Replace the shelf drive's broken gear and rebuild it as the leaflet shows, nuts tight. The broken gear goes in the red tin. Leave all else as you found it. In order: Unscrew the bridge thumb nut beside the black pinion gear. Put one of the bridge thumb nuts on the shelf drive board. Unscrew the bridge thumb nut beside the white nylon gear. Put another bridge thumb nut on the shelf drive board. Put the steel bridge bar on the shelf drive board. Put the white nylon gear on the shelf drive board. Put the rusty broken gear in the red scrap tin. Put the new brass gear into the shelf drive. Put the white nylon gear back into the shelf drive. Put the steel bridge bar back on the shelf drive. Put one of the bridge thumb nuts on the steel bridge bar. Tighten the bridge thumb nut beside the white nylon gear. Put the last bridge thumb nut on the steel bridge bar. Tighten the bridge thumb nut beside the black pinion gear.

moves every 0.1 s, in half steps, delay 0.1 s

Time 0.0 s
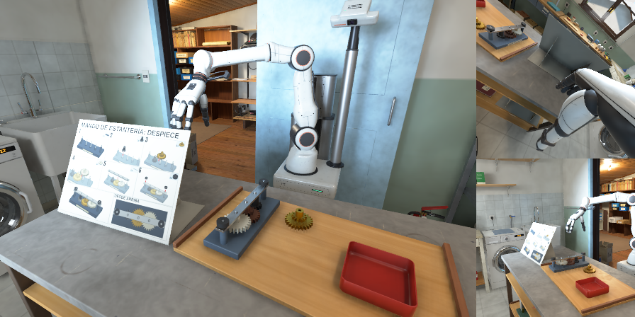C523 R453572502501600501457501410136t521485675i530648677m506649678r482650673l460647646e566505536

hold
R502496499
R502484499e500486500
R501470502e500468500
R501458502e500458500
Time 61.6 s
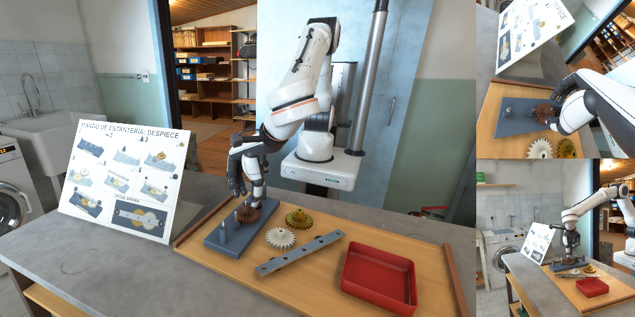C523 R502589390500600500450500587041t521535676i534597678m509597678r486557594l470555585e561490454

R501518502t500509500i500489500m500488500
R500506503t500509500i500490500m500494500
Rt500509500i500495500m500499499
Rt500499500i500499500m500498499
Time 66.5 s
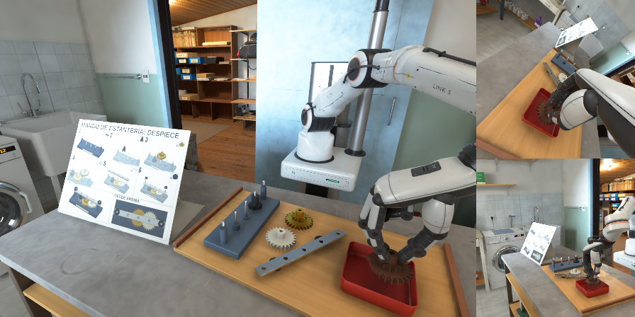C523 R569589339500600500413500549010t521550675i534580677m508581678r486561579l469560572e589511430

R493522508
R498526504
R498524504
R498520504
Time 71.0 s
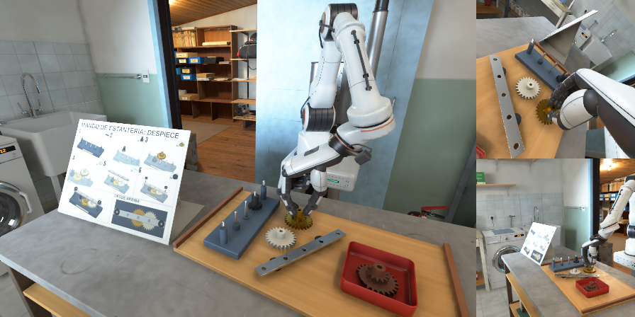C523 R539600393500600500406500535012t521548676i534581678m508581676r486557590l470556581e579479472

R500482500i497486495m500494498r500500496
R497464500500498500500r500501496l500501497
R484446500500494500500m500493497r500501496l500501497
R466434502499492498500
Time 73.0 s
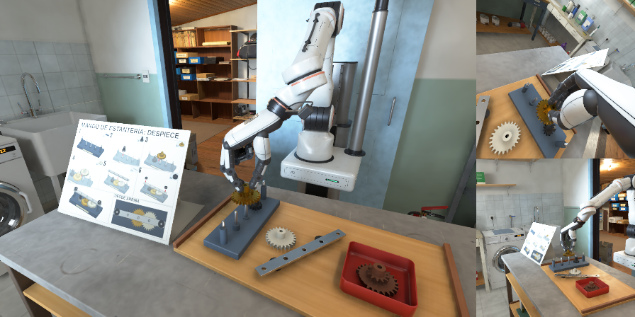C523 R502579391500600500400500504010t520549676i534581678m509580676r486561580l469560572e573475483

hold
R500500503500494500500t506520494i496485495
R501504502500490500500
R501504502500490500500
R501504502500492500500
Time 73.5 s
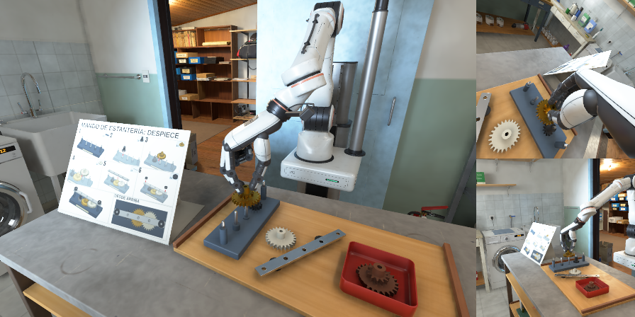C523 R502580391500600500400500500010t521550676i534582679m509580676r486561580l469560572e573475484

R500506503
R500508503
R500504503
hold
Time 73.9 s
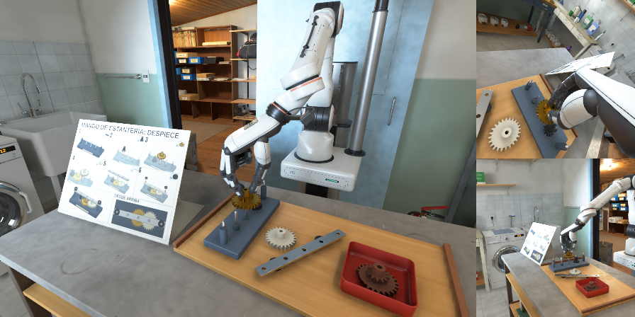C523 R502582391500600500400500497010t521550676i534582679m509580676r486561580l469560572e573475484

hold
R500498503
R500508503
R501522502
R501530502
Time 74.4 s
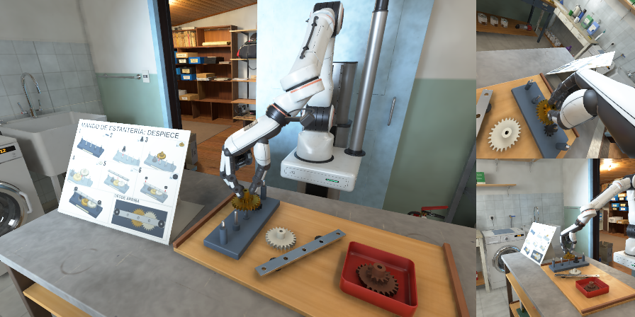C523 R502584391500600500400500497010t521550676i534582679m509580676r486561580l469560572e572475483

R500532503
R500526503
R498520501
R498514501m500495498
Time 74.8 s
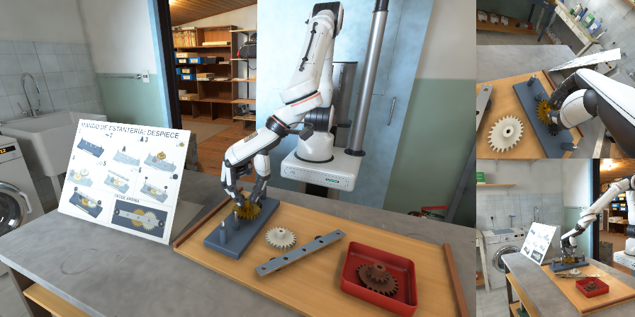C523 R503591391500600500400500497010t521549676i534581679m509580676r486561580l469560572e571476480

R498512501
hold
hold
hold
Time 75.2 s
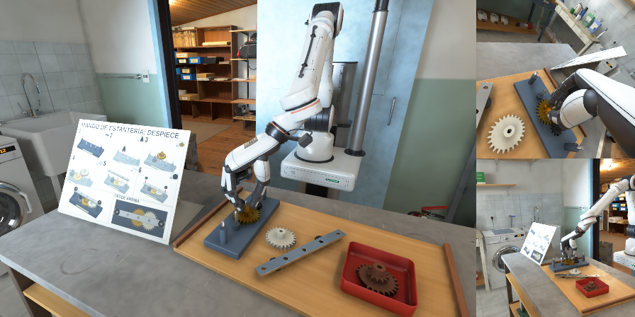C523 R502594391500600500400500497010t521549676i534581679m509580676r486561580l469560572e570477479

R500498503t504515495i498489495m500496498
Rt501505499i499496499m500499500
R500496503t499500500i500501500m500501500
R500492503t499499500i500502500m500502500
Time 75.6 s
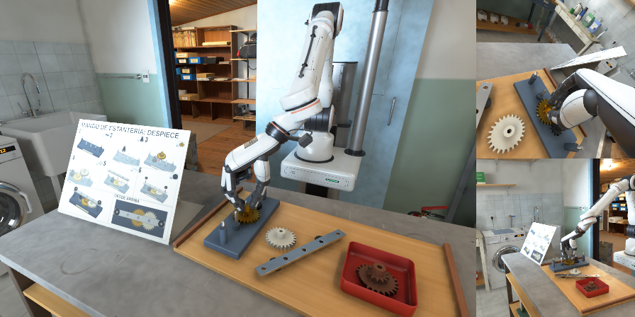C523 R502594391500600500400500497011t522548676i534581678m509580676r486561580l469560572e570477479

R501482502t500499500i500502500m500502500
R503468500500498500500t500498500i499502500m500502500
R509454495500494500500t500495500i499506500m500506500r500499502l500499502
R515450490500488500500t500490500i500512500m500512501r500498506l500500504
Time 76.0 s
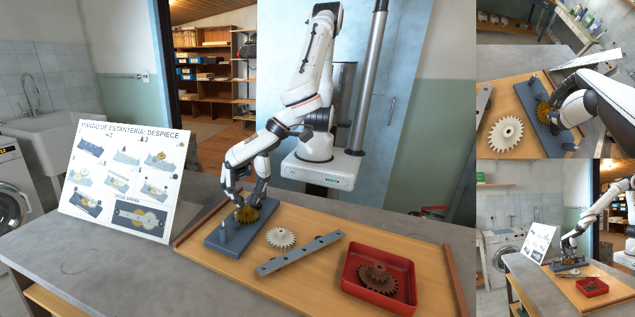C523 R503590391500600500400500496015t522546677i534584679m509582677r486561580l469560572e571476481

R526466482500478500500t500486500i500516500m500516501r500498505l500498505
R537490473500470500500t500483500i500517500m500518501r500498509l501497508
R547514466500462500500t500489500i500512499m500513500
R550530466499458498500m500507500r500499506l501498504
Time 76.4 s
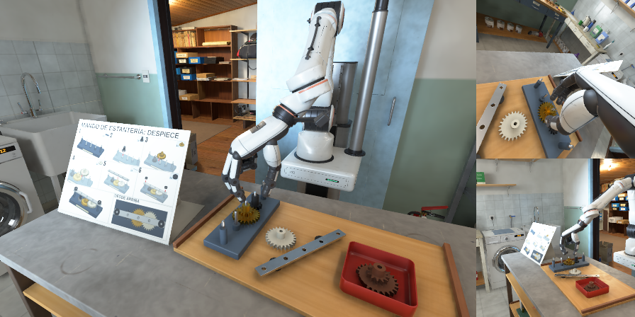C523 R508583386500600500402500481048t521531677i533601679m509600678r486558587l469557579e574475485

R548534467499462498500r500500503l501500502
R542530469497466500500r500500502l501500502
R534524476497470500500
R528520483499478498500
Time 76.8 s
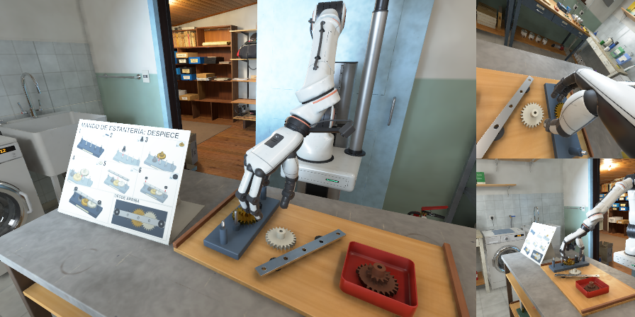C523 R518590378499600501412500453060t521526677i533607678m509607678r486557593l470556584e574475484

R520512487499484498500
R512508493497490500500
R504504499
R501500502
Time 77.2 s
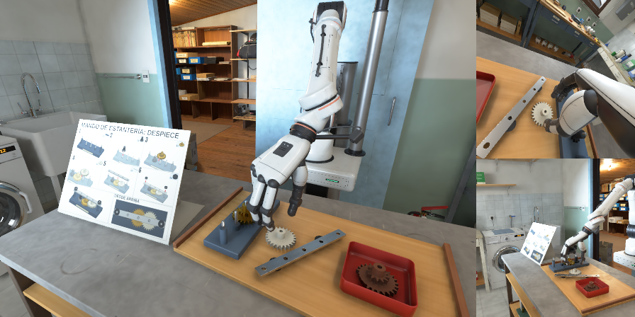C523 R523593375499600501418500442060t521526677i533607678m509607678r486557594l470556584e574475482

R500498500499500498500
hold
hold
hold
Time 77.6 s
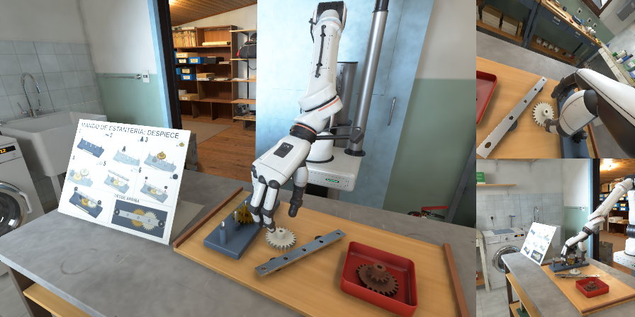C523 R523594375500600500419500441060t521526677i533607678m509607678r486557594l470556584e574475482

R502510503t500506500i500495500m500495500
R504524502t500512500i500490500m500489500
R506534501t500512500i500489500m500488500
R504536499t500511500i500489500m500488500
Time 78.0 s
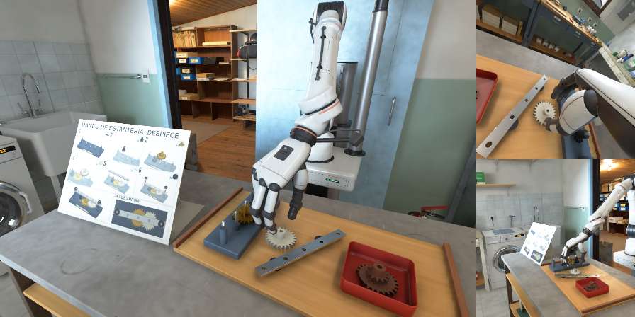C523 R524597375500600500419500441049t521531677i534602678m509602678r486557594l470556584e574476481

R501528502t500510500i500489500m500488500
R500520503t500510500i500489500m500488500
Rt500510500i500489500m500495500
Rt500504500i500495500m500495500
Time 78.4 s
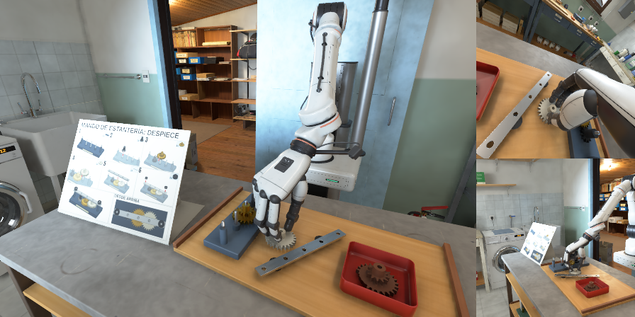C523 R524603375500600500419500441020t522545677i534587678m509586678r486557594l470556584e573477477

Rt500500499m500499500
Rt500508497i499497498m500495498r500500499l500500499
Rt501517494i498493497m500492496r500500496l500500496
Rt502523492i498491496m499490495l501501496
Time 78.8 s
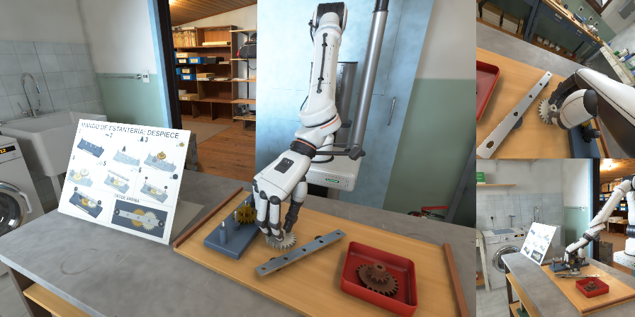C523 R524603375500600500419500441014t522547677i534583678m509583678r486557593l470556584e573477477

Rr500500496l501501496
R500484503t501520494i499490497r500500496l501501497
R498468501r500500496l501501497
R494448502500502500500i498490497m500490496r500501496l500501497
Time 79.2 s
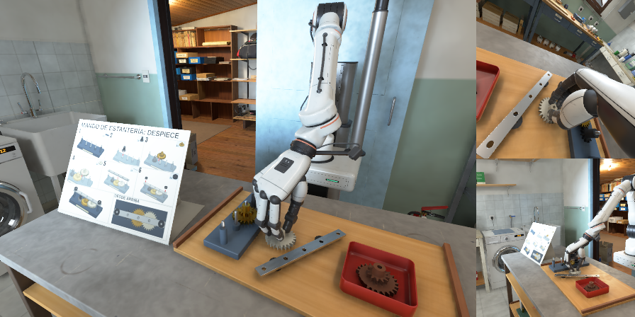C523 R524602375500600500419500442010t523551675i534583677m508582677r486557588l470557579e573477478

R488434504500508500500r500501496l500501497
R472428507500516500500
R455434507502524499500t499518494r499501496l500501497
R437450511502534499500
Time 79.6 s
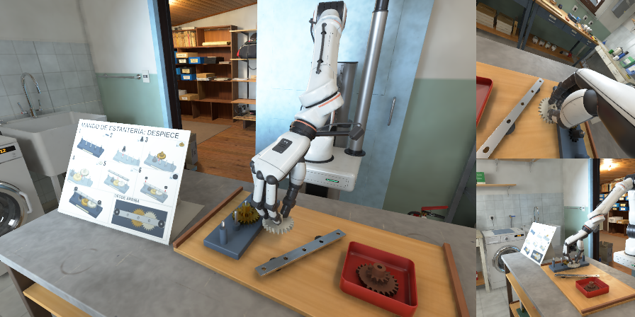C523 R521589375500600500415499447010t523551676i534582677m508582677r486558583l470558575e575475484

R429464513502540499500
R430474512500540500500r500502498
R436480509501536502500
R446484509501530502500
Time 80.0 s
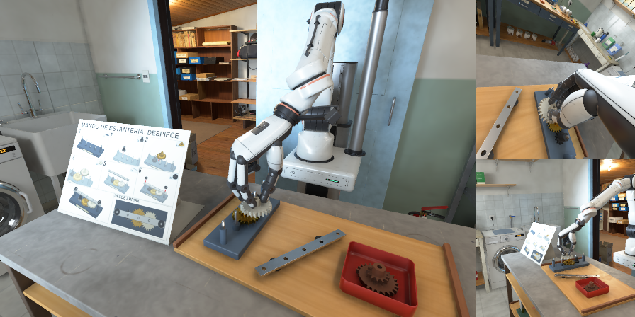C523 R507581377501600499404501472010t523551676i534582677m508582677r486559580l469559573e572476481

R456488509501524502500
R468498508501518502500
R481512505501510502500
R492516503501504502500t498518494r499501499
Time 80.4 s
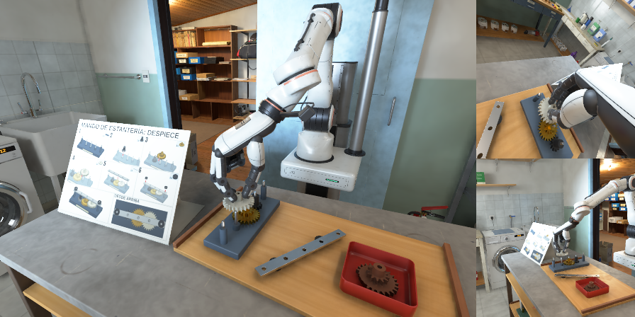C523 R497579379501600500400501491010t523551676i534582677m508582678r486560580l469559573e569478476

R500516503
R501508502
R500502503
R500498503
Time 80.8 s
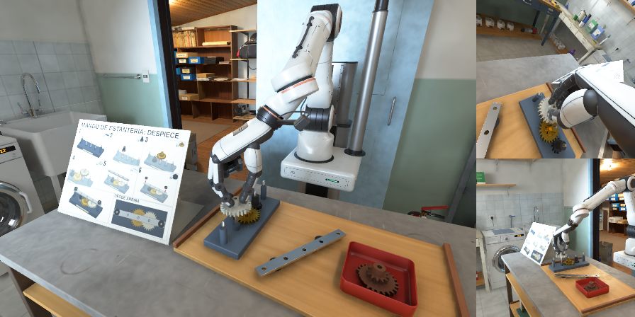C523 R496582379501600500400501493010t523551676i534582677m508582678r485561579l469559573e568479474

hold
hold
R501500502498504501500
R501504502498508501500t497517494m500490495
R500506503500506500500
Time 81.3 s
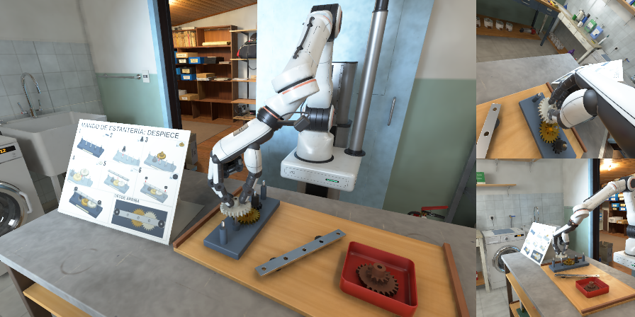C523 R496583379500600500400500494010t523551676i534582677m508582678r485561579l469559573e568479474

R500508503502504499500
R500510503t497511496i499494498m500493497l500500499
R501510502
R500504503
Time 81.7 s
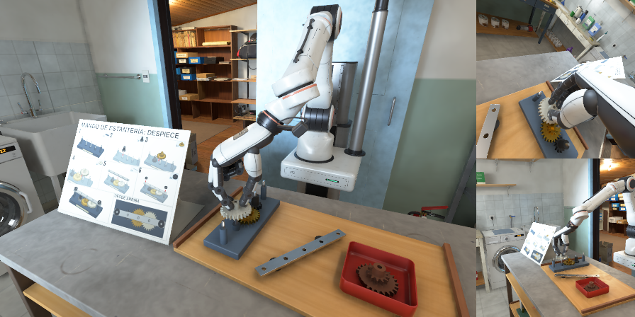C523 R496585379500600500400500497010t522551676i534582677m508582677r485561579l469559572e567479472

R500500503
hold
hold
R500508503
R500520503
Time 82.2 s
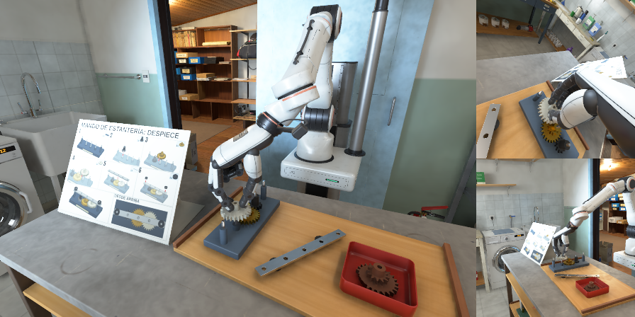C523 R496585379500600500400500497010t521550676i534582677m508582677r485561579l468559572e567480472

R500526503
R500524503
R500518503t499513496i498494498m500492496
R500514503t499515495i498493498m500491496
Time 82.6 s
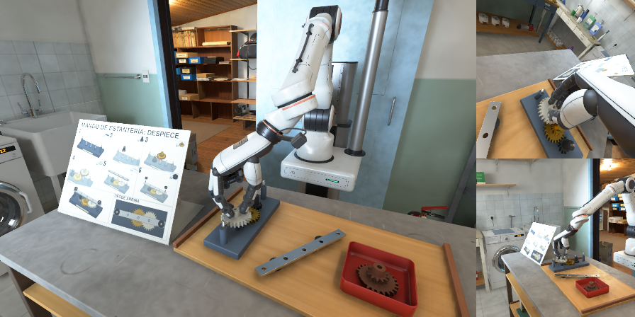C523 R496591379500600501400500497010t521550676i534582677m508582677r485561579l468559572e566480470

R500512503t499518494i498492497
R501510504t499519494m500491496
R501510504
R501510504500502500500
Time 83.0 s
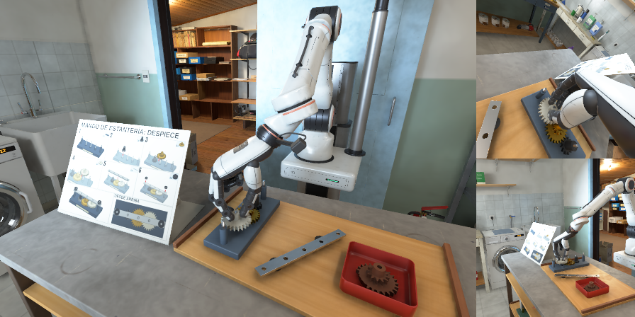C523 R496592379500600500400500497010t521550676i534581677m509582677r485561579l468559572e566481469

hold
hold
R500500503
R501490504500498500500
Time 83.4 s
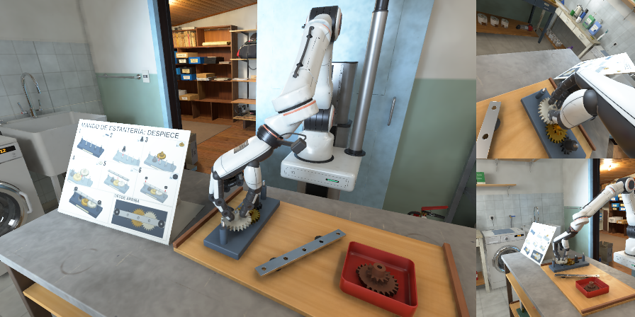C523 R496592379500600500400500498010t521550676i534581677m509582677r485561579l468559572e566481469

R500488503500490500500
R500490503500482500500
hold
hold
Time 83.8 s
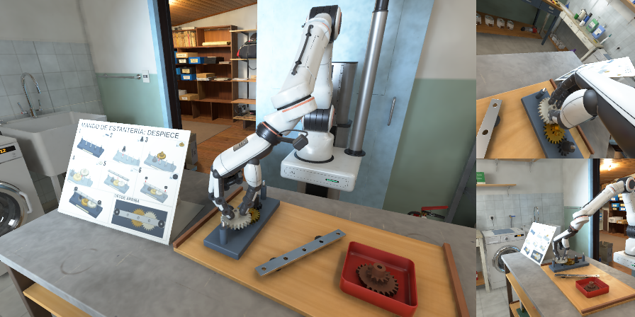C523 R496591379500600500400500492010t521550676i534581677m509582677r485561579l468559572e567480471

hold
R500504503
R500510503
R500512503
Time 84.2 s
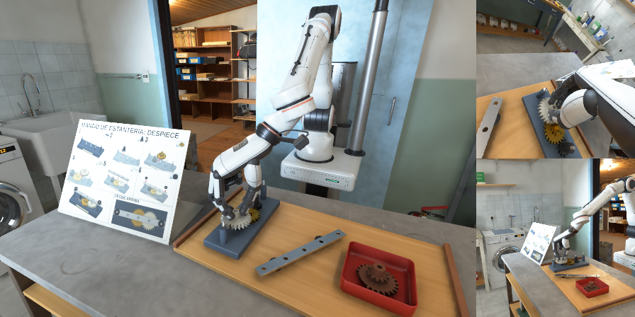C523 R496592379500600500401500489010t521550676i534581677m509582677r485561579l468559572e567480471

R500510503
R500506503
hold
Rt500518494m499490496
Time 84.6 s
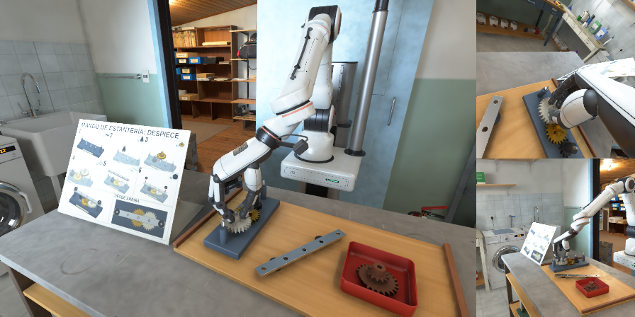C523 R496594379500600500401500489010t521550676i534581677m509582677r485561579l468559572e566480470

hold
Rt500514496i498494498m500493497
Rt500505499i499498499m500498499
R500496503t500499500i500501500m501501500
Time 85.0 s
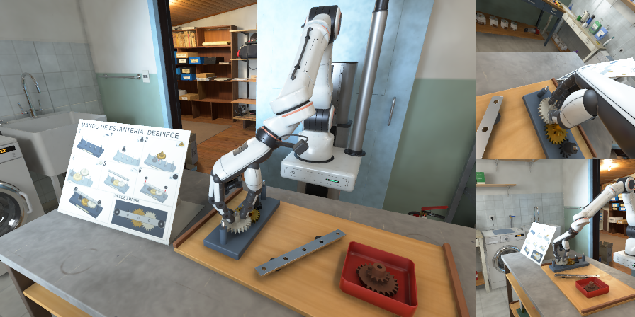C523 R496594379500600500401500489010t521550676i533582677m509582677r485561579l468559572e566480470

Rt500499500i500501500m500502500
R500492503t500499500i500502500m500502500
R501480502t500499500i500502500m500502500
R503466500t500495500i500506500m500506500r500499502l500499502
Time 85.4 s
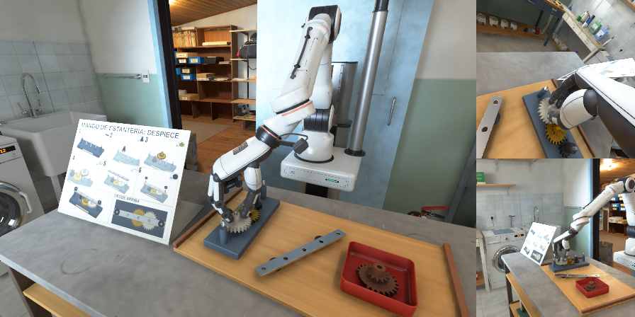C523 R496593379500600500401500489015t521548676i534584677m509584677r485561579l468559572e566480471

R510450497500508500500t500488499i500512500m500512500l502496504
R519442492499516498500t500484500i500516501m500516501r500499507l501499506
R534458486500528500500t500483500i500517500m500516500r500499505l502497506
R546482481502540499500i500511500m500511500r500498509l501499508
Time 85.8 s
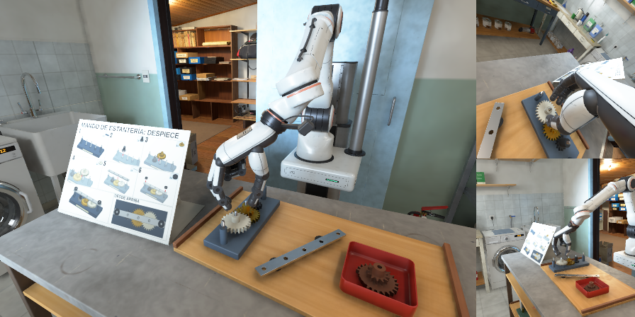C523 R499582378500600499400500498044t521534676i534599678m509599678r485559584l469557577e568479473

R559506474502548499500
R565520472502554499500r500499506
R568526470502558499500l501500502
R569526468503558498500
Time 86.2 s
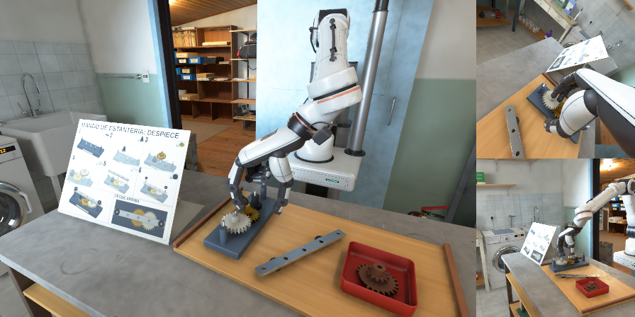C523 R511584372499600499407500536060t521526676i534607678m509607678r486557592l470555584e569484462

R568526470503558498500r500500501
R566526471500556497500
R560524476500550497500
R551520480500544497500
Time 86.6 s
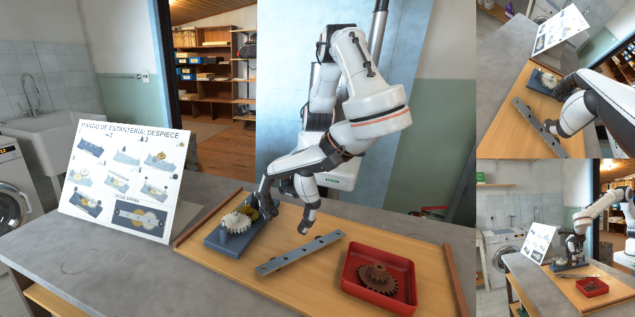C523 R526589365499600500430499572060t521525676i534607678m509607678r486557594l470555585e570495445

R540520483500534497500
R529522488500526497500
R516524495500514497500
R504522499499506498500
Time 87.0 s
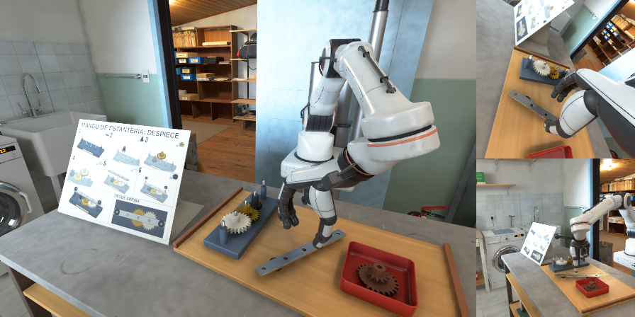C523 R534594361499600500449499586060t521525676i534607678m509607678r486557594l470555585e571505435

R501512502499502498500
hold
hold
hold
R500508500t500505500i500496500m500495500
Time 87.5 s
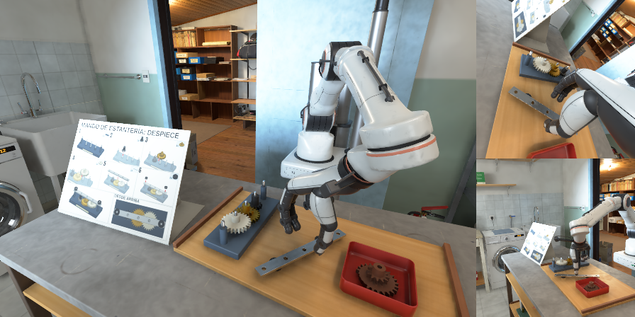C523 R534596361500600500450500587060t521525676i534607678m509607678r486557594l470555585e570507434

R503520498t500511500i500490500m500489500
R504530499t500511500i500489500m500488500
R503532500t500510500i500489500m500488500
R501526502t500509500i500489500m500488500
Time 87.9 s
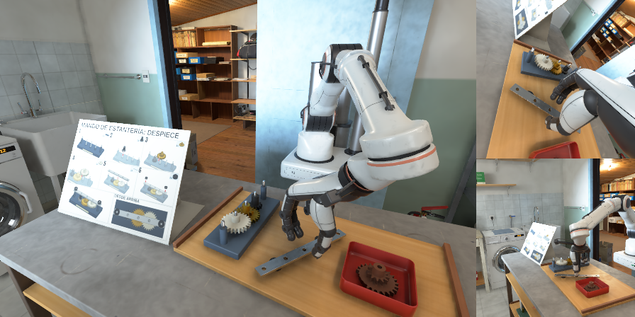C523 R535600360500600500450499587042t521535676i534598678m509597678r486557594l470555585e571508432

R500516503t500509500i500489500m500488500
R500506503t500509500i500491500m500499500
Rt500498500i500496500m500504500
Rt501504499m500497499
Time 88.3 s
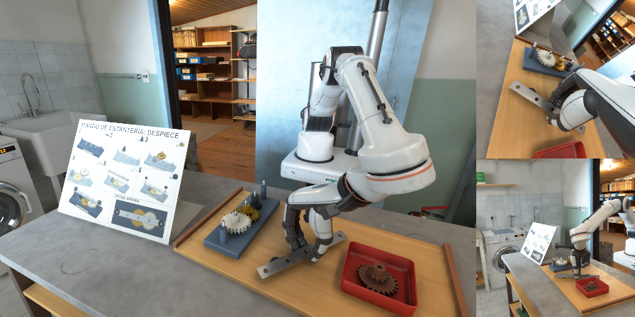C523 R535605360500600500450500587021t521543677i534585678m509585678r486557594l470555585e571510432

Rt501514496i499494498m500487497r500500497l500501497
Rt502526492i498489496m499483495r500500496l501500496
Rt499500501i500500501m500500501r500500501l500500501
Ri501505502m500505503
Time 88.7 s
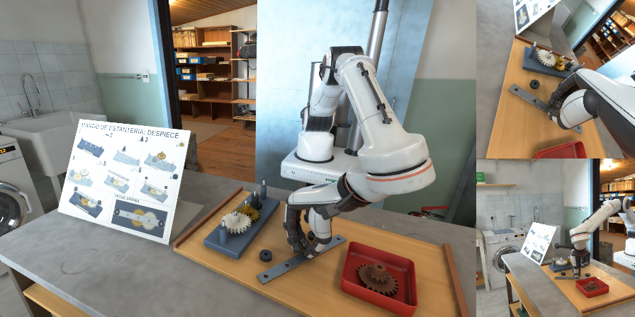C523 R535605360500600500450500587004t522554674i533580677m509579676r486557592l470555583e570510432

R500496503t500495502i500502501m500503501r500500502l500501501
R500484503t501499500i500502500m500502500
R498470501t500493500i500508500m500509500l501500500
R500456500t499486501i501513500m501514501r500500501
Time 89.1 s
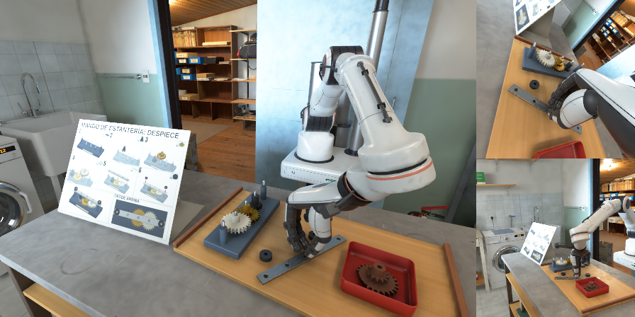C523 R535604360500600500450500587006t522553675i533581677m508579677r486557593l469556584e571509432

R500452497t499488501i500511500m500512501
R500458497t500493501i500506501
R499472498m500502500
R500486500
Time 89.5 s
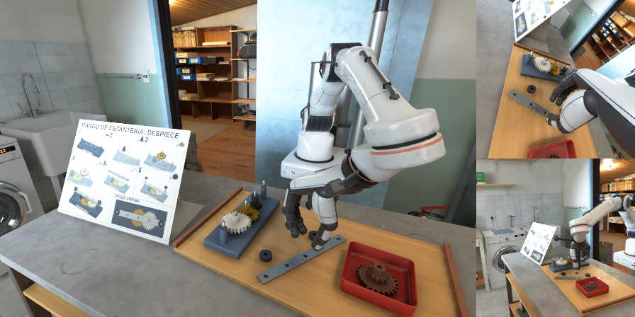C523 R535594359500600500450500587033t521539676i533594678m509594678r486557594l470555584e571508433

hold
R500498503
hold
hold
hold
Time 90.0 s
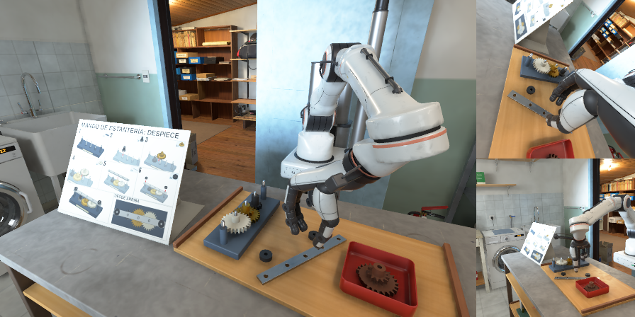C523 R535593359500600500450500587035t521538677i533594678m509594678r486557594l470555584e571508433

Rt500499500i500502500
Rt500489502i499514503m499489492
Rt500470503i496533503m498471469
Rt501458500i491544499m499468445
Rt501459496i491537495m500484444
Ri492520495m501497469
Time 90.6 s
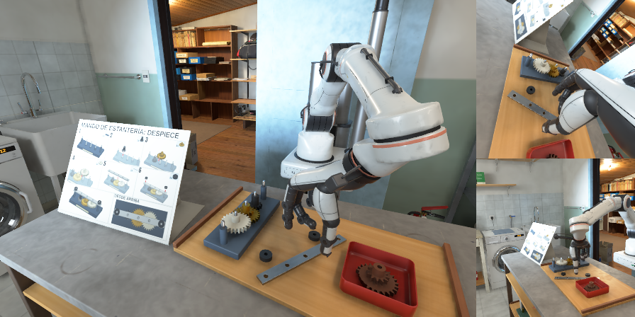C523 R535593359500600500450500587066t521509680i529629682m507565643r486557594l470555584e571508433

Rt500489497m501501485
hold
Rm501500495
hold
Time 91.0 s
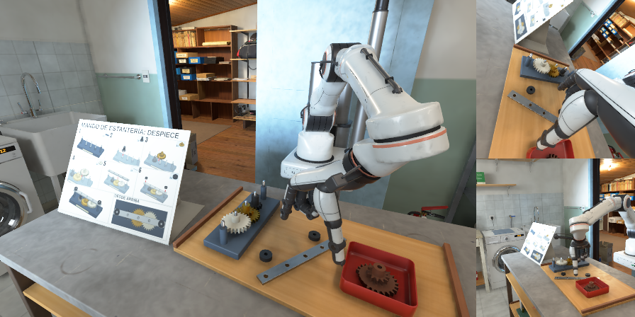C523 R535593359500600500450500587099t522485675i521647677m508562607r486557594l470555584e571508433

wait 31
Rt500511502i500495502
Rt500517502i500489502
Rt500516501i500489501
Rt500511500i500490500
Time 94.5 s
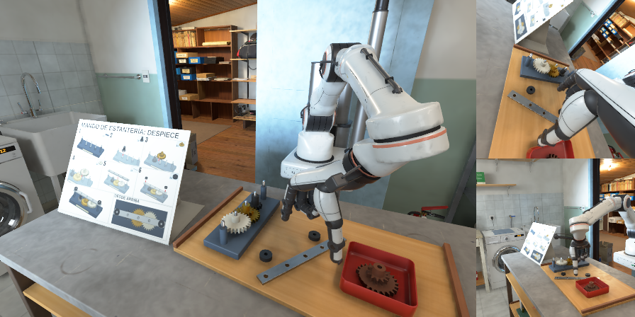C523 R535593359500600500450500587086t522495677i522641678m509562605r486557594l470555584e571508433

Rt499511500i500490500
Rt499514500i500489500
Rt500512500i500489500
Rt501509499i500490500
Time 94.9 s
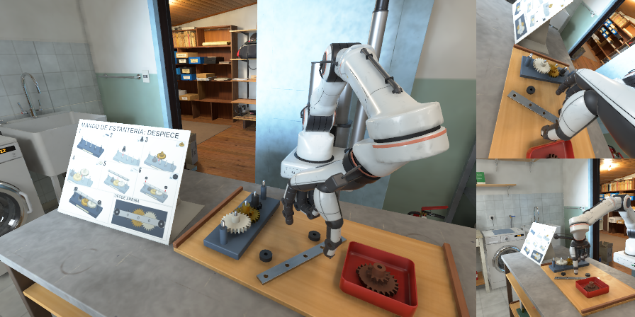C523 R535593359500600500450500587062t521511677i522626678m509562605r486557594l470555584e571508433

Rt501508494i500489498
Rt500509487i500489492
Rt500508486i501488484
Rt500503491i502489481
